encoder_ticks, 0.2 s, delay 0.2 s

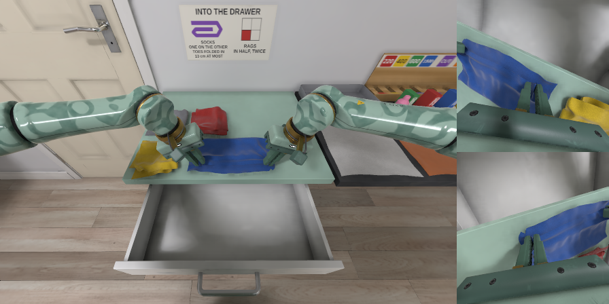R joints 102 43 -94 104 -111 76 39, 550 -123 784, 7 34 -94, -1 94 34, 6. L joints 103 38 -96 102 -110 73 -129, 551 89 785, 7 -35 -93, -13 92 -36, 10. Torso joints 165. Base. Head 0 49. Camera 228 0 1193, 66 0 -75, 0 -100 0
3204,2533,984,3231,783,2914,2487,6,3225,2476,956,3214,799,2880,585,10,165,0,0,2048,2047,2602

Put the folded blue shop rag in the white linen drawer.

3206,2538,985,3233,786,2917,2483,16,3228,2481,957,3215,803,2883,579,16,165,0,0,2048,2047,2602
